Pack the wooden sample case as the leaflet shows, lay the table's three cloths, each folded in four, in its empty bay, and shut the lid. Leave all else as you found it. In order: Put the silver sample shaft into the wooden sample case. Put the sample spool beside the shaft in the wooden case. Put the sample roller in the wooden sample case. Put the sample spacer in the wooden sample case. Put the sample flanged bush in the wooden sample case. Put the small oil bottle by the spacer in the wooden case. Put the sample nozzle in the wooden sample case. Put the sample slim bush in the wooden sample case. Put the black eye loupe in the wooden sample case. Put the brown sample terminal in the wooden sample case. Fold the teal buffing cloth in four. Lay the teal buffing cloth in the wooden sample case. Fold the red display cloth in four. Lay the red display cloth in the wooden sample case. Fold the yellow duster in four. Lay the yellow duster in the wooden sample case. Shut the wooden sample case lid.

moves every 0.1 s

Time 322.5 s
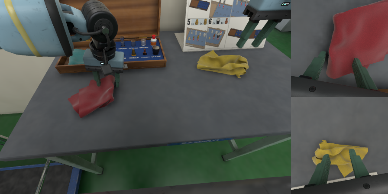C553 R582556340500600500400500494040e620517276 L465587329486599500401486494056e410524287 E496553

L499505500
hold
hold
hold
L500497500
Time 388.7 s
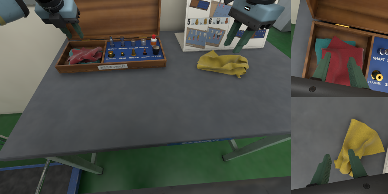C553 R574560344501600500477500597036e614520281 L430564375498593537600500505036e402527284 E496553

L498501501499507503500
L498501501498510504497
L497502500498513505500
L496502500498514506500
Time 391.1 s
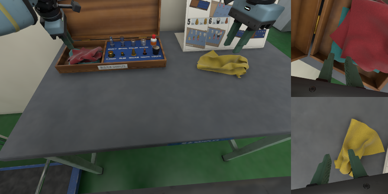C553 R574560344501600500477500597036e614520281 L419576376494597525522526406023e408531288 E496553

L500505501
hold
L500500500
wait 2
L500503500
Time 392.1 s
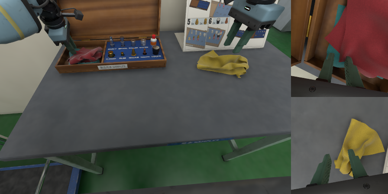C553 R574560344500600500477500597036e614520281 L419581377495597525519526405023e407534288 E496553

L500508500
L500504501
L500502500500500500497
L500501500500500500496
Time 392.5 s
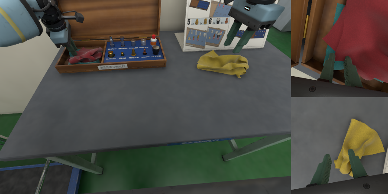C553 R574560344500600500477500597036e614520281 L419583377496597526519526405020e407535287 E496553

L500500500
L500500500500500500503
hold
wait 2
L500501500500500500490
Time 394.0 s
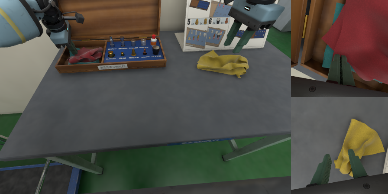C553 R574560344501600500477500597036e614520281 L419584377496597526519526405002e407536287 E496553

hold
L500499500
L500497500
L500493501
L500491501
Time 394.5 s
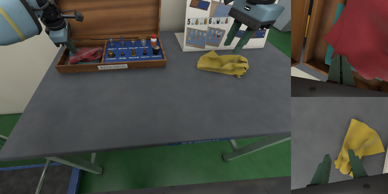C553 R574560344501600500477500597036e614520281 L419582377496597526519526405002e407535287 E496553

L501493500500500500495
L500495500
hold
L500499500
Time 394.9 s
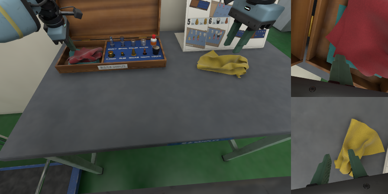C553 R574560344501600500477500597036e614520281 L419580377496597526519526405000e407534288 E496553

hold
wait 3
L500500500500498500500
L501500500500497499510
L501499500499496498507
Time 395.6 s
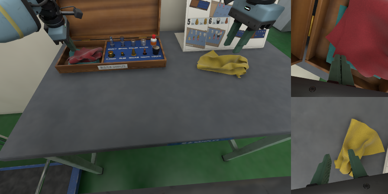C553 R574560344501600500477500597036e614520281 L419580377496597525522526406007e407534288 E496553

L501499499499494497508
L502500499499492496500
L501500499499491495506
L502499499499490494500
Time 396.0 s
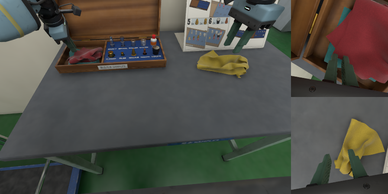C553 R574560344501600500477500597036e614520281 L420580376499597523534522409010e409534288 E496553

L502499499499490494504
L501499499499490494500
L502499500499489494504
L502499500499489494500
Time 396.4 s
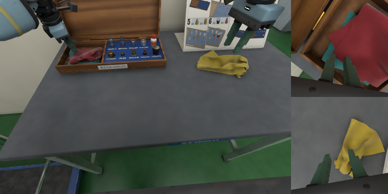C553 R574560344501600500477500597036e614520281 L421579376504597522550517415018e409534288 E496553

L502500499499490494504
L501499499498490494500
L502499499498490494503
L503499500499490495500
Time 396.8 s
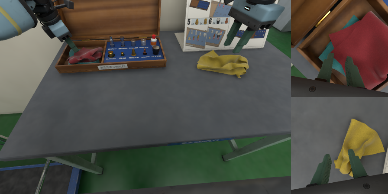C553 R574560344501600500477500597036e614520281 L422579376510597521564510423025e409534288 E496553

L502500500499489495504
L501499499499489494500
L501499499499490494503
L502501500499491495500
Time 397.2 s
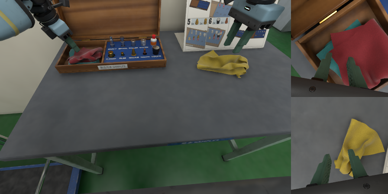C553 R574560344501600500477500597036e614520281 L422579376515597521575503434032e408535288 E496553

L502505500499492496500
L502510499499495497500
L501514499
L502514500
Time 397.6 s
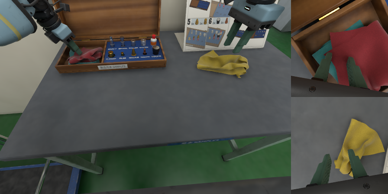C553 R574560344501600500477500597036e614520281 L423583375517596521579500439032e407537288 E496553

L501511500
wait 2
L500501500
hold
L500501500500500500490
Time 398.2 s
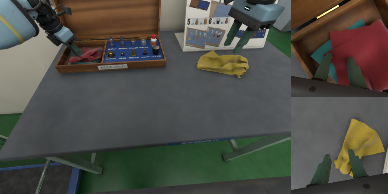C553 R574560344500600500477500597036e614520281 L423585375517596521579500439032e406539287 E496553

hold
hold
L500501500500500500497
hold
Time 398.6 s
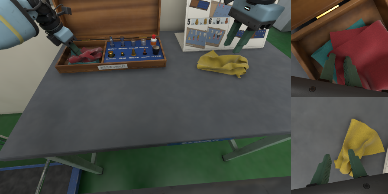C553 R574560344500600500477500597036e614520281 L423585375517596521579500439019e406539287 E496553

hold
L500501500500500500492
hold
L500501500500500500497
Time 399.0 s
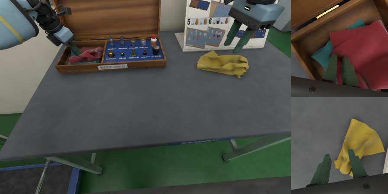C553 R574560344500600500477500597036e614520281 L423585375517596522579500439011e406539287 E496553

hold
L500501500500500500503
L500501500500500500495
L500501501500500500495
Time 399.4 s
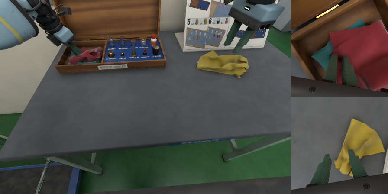C553 R574560344500600500477500597036e614520281 L423585375516596522579500439008e406539287 E496553

hold
L500501500
hold
hold
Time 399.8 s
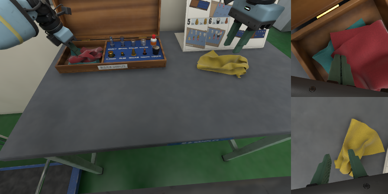C553 R574560344501600500477500597036e614520281 L423585375516596522579500439001e406539287 E496553

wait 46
L500501500500500500531
hold
hold
hold
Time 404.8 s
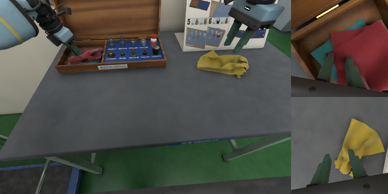C553 R574560344500600500477500597036e614520281 L423585375516596522579500439031e406539287 E496553

hold
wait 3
L500495501
L501487501
L503477500
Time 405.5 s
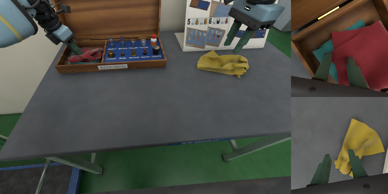C553 R574560344501600500477500597036e614520281 L423583375516596522579500439032e407537287 E496553

L505471500500500500503
L511470499
L516473499500500499504
L515480499
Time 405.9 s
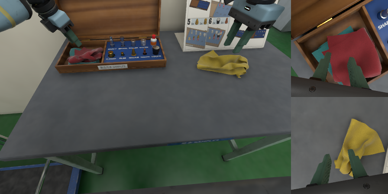C553 R574560344501600500477500597036e614520281 L428571375517596522579500439036e409531288 E496553

L511487499500500500500
L507493499
hold
hold
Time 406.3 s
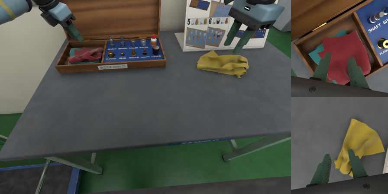C553 R574560344501600500477500597036e614520281 L431567375517596522579500439036e410529288 E496553

hold
hold
L501500499500502501500
L501500498500504501500
L502500497499506502500
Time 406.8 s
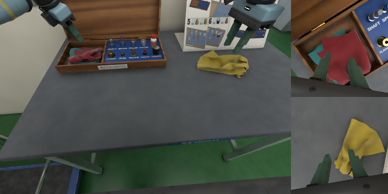C553 R574560344501600500477500597036e614520281 L431567374517596521577501436036e410529288 E496553

L503500495499508503503
L506500494499511504500e501494499
L505500492498513504504e502495500
L506499491498514505500
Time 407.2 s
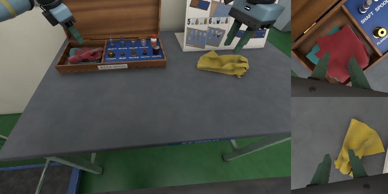C553 R574560344501600500477500597036e614520281 L433567371514598516565503424040e411527288 E496553

L506500491498515505500
L506499492499515505500
L507500491498515505503
L506499491498515505500
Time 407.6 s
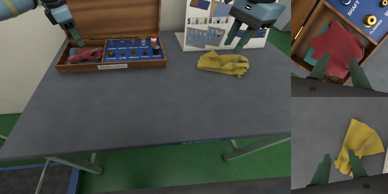C553 R574560344501600500477500597036e614520281 L436566367510599511546506411043e412527288 E496553

L506499492498516505500
L506499492499515505500
L507500491498515505503
L506500491498515505500
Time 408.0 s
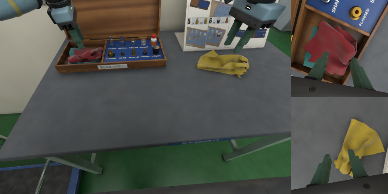C553 R574560344501600500477500597036e614520281 L439566364504600507524506403046e412526288 E496553

L506501492498515505500
L505508493499512504500
L505516495499508503500
L503523497499504501500
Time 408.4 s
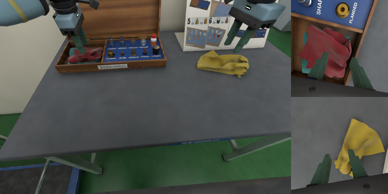C553 R574560344501600500477500597036e614520281 L441571361499600505508505400046e412527288 E496553

L502524499
L501520499
L501513499
L500507499
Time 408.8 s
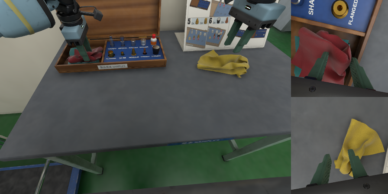C553 R574560344501600500477500597036e614520281 L441578361500600505507505400046e410531288 E496553

L500503500
hold
hold
L500500500500500500460
L500500500500500500460
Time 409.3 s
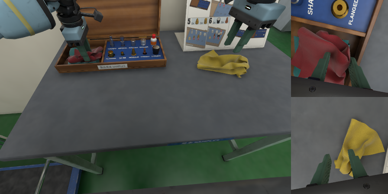C553 R574560344501600500477500597036e614520281 L441579361500600505508505400032e410531288 E496553

L500500500500500500490
L500500500500500500490
L500499500500500500490
L500499500500500500490
